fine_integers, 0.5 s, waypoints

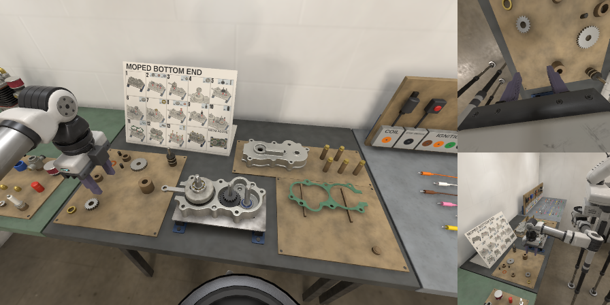R 538 370 956, -1 -1 -100, 100 -2 0, 52. Base. Camera 251 10 1388, 70 8 -71, 12 -99 0
53849,37026,95578,22363,22023,-157,5213,0,0,0

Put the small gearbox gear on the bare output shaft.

53384,45389,89395,22382,22050,-73,5213,0,0,0
